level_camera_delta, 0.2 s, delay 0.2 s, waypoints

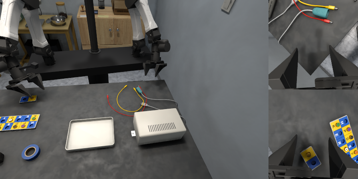R -458 573 515, 35 88 -31, -33 -20 -92, 75. L 153 578 721, 3 84 -55, -73 39 56, 75. Camera 657, 6 71 70, 100 -8 0

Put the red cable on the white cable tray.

R551489501485461512500
